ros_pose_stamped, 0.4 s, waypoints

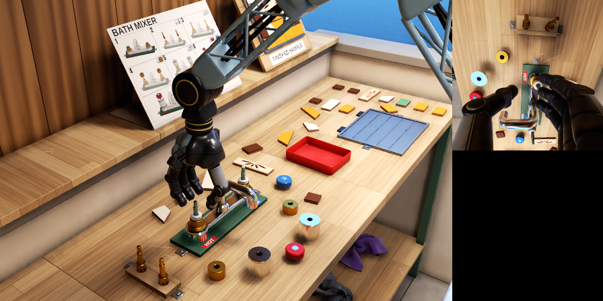R 727 58 159, 3 0 -100, 100 -1 3, 38, tips 0 -31 176, 30 29 178, 0 31 178, -30 29 178. Camera 111 793 820, 52 -70 -49, -81 -59 -2
pose: {position: {x: 0.7270, y: 0.0583, z: 0.1589}, orientation: {x: 0.711, y: 0.703, z: 0.010, w: 0.008}}
gripper: {position: 0.0384}
thumb: {thumb_x: 0.0000, thumb_y: -0.0309, thumb_z: 0.1756}
index: {index_x: 0.0303, index_y: 0.0291, index_z: 0.1778}
middle: {middle_x: 0.0000, middle_y: 0.0308, middle_z: 0.1778}
ring: {ring_x: -0.0303, ring_y: 0.0288, ring_z: 0.1780}

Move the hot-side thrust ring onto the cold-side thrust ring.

pose: {position: {x: 0.7608, y: 0.0379, z: 0.1265}, orientation: {x: 0.711, y: 0.703, z: 0.014, w: 0.013}}
gripper: {position: 0.0374}
thumb: {thumb_x: 0.0000, thumb_y: -0.0318, thumb_z: 0.1755}
index: {index_x: 0.0303, index_y: 0.0284, index_z: 0.1778}
middle: {middle_x: 0.0000, middle_y: 0.0292, middle_z: 0.1779}
ring: {ring_x: -0.0303, ring_y: 0.0292, ring_z: 0.1780}
